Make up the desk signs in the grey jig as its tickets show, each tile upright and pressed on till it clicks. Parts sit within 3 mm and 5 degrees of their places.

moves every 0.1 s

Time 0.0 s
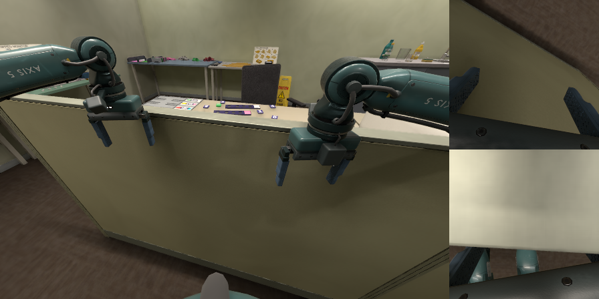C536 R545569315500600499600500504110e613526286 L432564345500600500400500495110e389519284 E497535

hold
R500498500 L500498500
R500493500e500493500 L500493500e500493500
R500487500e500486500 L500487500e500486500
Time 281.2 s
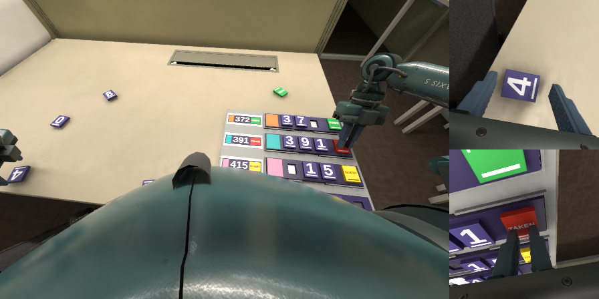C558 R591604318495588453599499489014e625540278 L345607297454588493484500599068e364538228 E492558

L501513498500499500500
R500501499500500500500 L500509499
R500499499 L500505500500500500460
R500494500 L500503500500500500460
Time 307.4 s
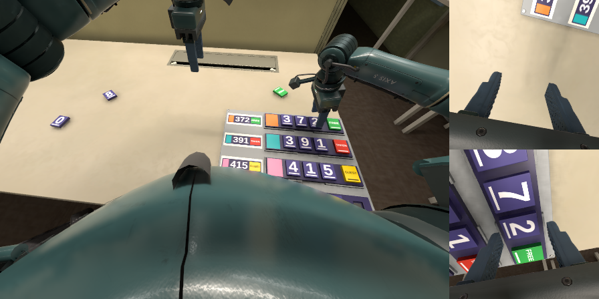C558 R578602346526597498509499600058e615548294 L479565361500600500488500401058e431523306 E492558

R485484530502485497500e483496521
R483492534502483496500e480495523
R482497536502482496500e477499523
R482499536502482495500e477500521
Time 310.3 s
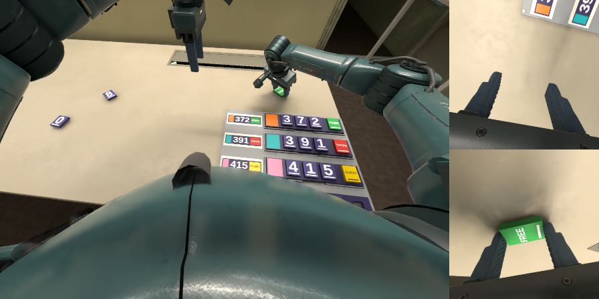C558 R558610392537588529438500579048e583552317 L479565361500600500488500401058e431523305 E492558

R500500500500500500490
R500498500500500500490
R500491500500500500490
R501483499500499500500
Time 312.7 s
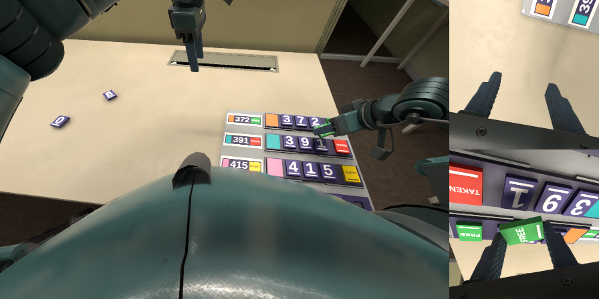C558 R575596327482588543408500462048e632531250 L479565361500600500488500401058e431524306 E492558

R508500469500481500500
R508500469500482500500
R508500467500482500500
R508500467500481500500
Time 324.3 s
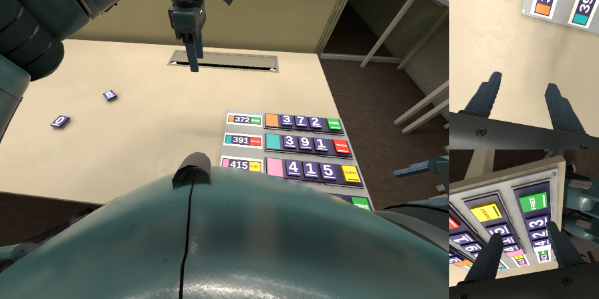C558 R595584278453588505489500401057e617521202 L479565361500600500488500401058e431523305 E492558

hold
hold
hold
hold
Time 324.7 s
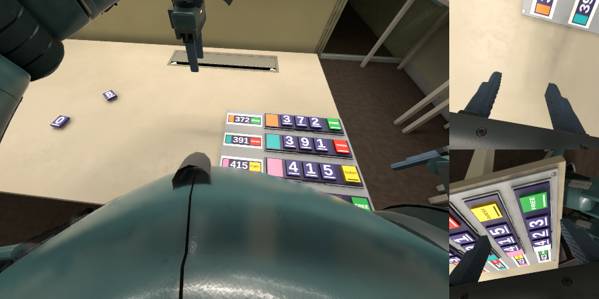C558 R595584278453588505489500401090e617521202 L479565361500600500488500401058e431523305 E492558

hold
hold
hold
hold
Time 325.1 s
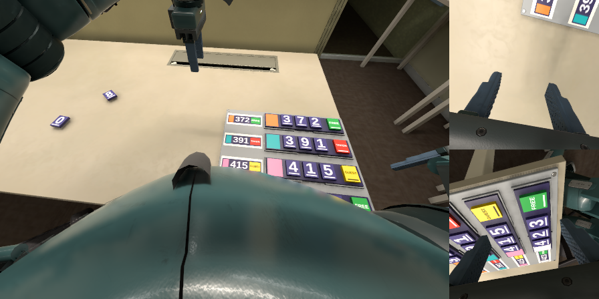C558 R595584278453588505489500401090e617521202 L479565361500600500488500401058e431523305 E492558

hold
hold
hold
hold
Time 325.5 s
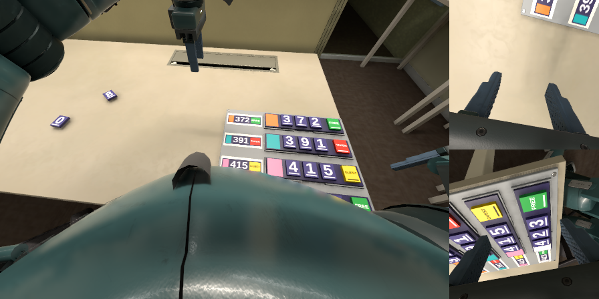C558 R595584278453588505489500401090e617521202 L479565361500600500488500401058e431523305 E492558

done
